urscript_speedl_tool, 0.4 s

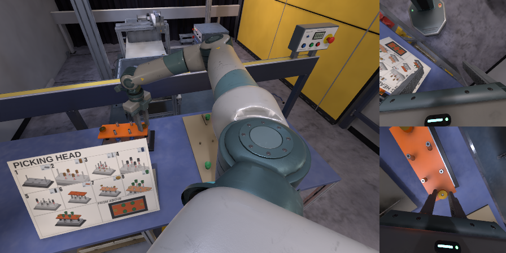R -224 605 614, 0 100 0, 49 0 87, 38. L -464 355 -15, 0 100 0, -46 0 -89, 128. Base. Head -62 45. Camera 722, 0 70 71, 100 0 0

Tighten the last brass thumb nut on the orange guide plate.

speedl(in_tool([0.000, 0.000, 0.001, 0.00, 0.00, -2.06]), a=5) # right
rq_move(180) # right
speedl(in_tool([0.000, 0.000, 0.000, 0.00, 0.00, 0.00]), a=5) # left
rq_move(0) # left
set_base([0.000, 0.000, 0.000])
set_head([0.00, 0.00])
